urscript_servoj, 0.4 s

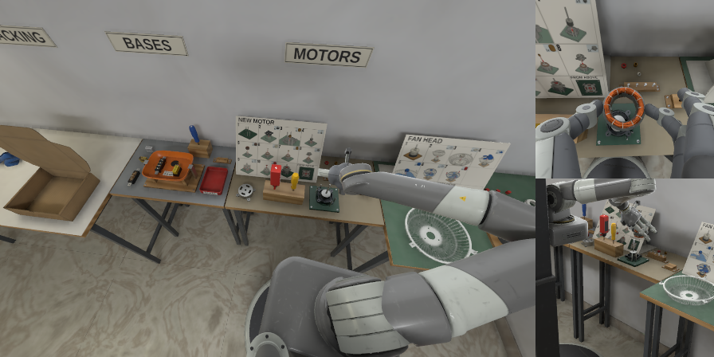R joints 67 74 77 140 69 -70 15, 571 21 184, 62 5 -78, 7 -100 0, 66, tips 0 -47 174, 30 95 176, 0 42 174, -30 94 176. Torso joints 852. Base. Camera 8 175 909, 54 14 -83, 26 -97 0
servoj([1.1637, 1.2871, 1.3468, 2.4417, 1.2034, -1.2246, 0.2618])
rq_move(145)
set_thumb([0.000, -0.047, 0.174])
set_index([0.030, 0.095, 0.176])
set_middle([0.000, 0.042, 0.174])
set_ring([-0.030, 0.094, 0.176])
set_torso([0.852])
set_base([0.000, 0.000, 0.0000])

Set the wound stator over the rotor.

servoj([1.1287, 1.3887, 1.2076, 2.4904, 1.0320, -1.3086, 0.3861])
rq_move(170)
set_thumb([0.000, -0.032, 0.171])
set_middle([0.000, 0.022, 0.170])
set_torso([0.851])
